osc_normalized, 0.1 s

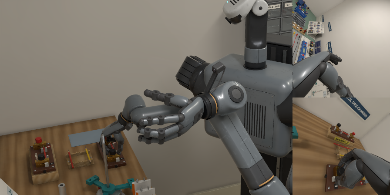R 122 -573 841, 0 1 -100, 44 -90 -1, 31, tips 17 23 123, 26 71 125, 6 71 124, -13 40 66. L 527 -10 1339, 59 -79 17, -81 -55 23, 96, tips 17 13 122, 29 -106 123, 6 -107 125, -18 -107 121. Base. Camera 1266 659 1819, -68 -61 -41, -65 76 -6

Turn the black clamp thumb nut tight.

[-0.005, 0.003, -0.001, 0.004, -0.003, 0.294, 0.35, 0.000, 0.000, 0.000, 0.000, 0.000, 0.000, 0.000, 0.000, 0.000, 0.000, 0.000, 0.000, 0.000, 0.000, 0.000, 0.000, 0.000, 0.000, -1.00, 0.000, 0.000, 0.000, 0.000, 0.000, 0.000, 0.000, 0.000, 0.000, 0.000, 0.000, 0.000, 0.000, 0.000, 0.000]
